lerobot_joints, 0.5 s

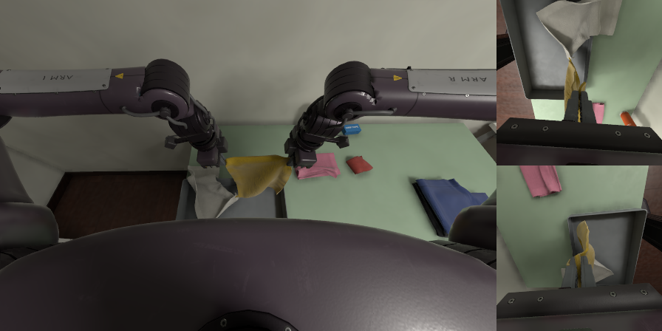R joints 106 48 -108 128 -72 2 78, 386 -137 378, 7 11 -99, -100 -1 -8, 5. L joints 100 43 -100 126 -72 1 84, 384 86 384, 7 -18 -98, 100 1 7, 3. Torso joints 939. Base. Head 0 62. Camera 121 0 851, 47 0 -88, 0 -100 0
{"right_j1.pos": 106.4, "right_j2.pos": 48.5, "right_j3.pos": -108.3, "right_j4.pos": 128.1, "right_j5.pos": -71.6, "right_j6.pos": 1.7, "right_j7.pos": 78.3, "right_grip.pos": 5, "left_j1.pos": 100.3, "left_j2.pos": 42.9, "left_j3.pos": -100.4, "left_j4.pos": 126.5, "left_j5.pos": -72.0, "left_j6.pos": 0.9, "left_j7.pos": 83.8, "left_grip.pos": 3, "t1.pos": 939.4, "forward.pos": 0.0, "left.pos": 0.0, "turn_left.pos": 0.0, "pan.pos": 0.0, "tilt.pos": 62.0}

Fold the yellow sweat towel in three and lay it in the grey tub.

{"right_j1.pos": 104.0, "right_j2.pos": 45.8, "right_j3.pos": -111.8, "right_j4.pos": 122.1, "right_j5.pos": -66.7, "right_j6.pos": -5.8, "right_j7.pos": 73.6, "right_grip.pos": 1, "left_j1.pos": 99.2, "left_j2.pos": 41.3, "left_j3.pos": -102.7, "left_j4.pos": 121.1, "left_j5.pos": -69.3, "left_j6.pos": -5.3, "left_j7.pos": 78.8, "left_grip.pos": 0, "t1.pos": 938.6, "forward.pos": 0.0, "left.pos": 0.1, "turn_left.pos": 0.0, "pan.pos": 0.0, "tilt.pos": 62.0}
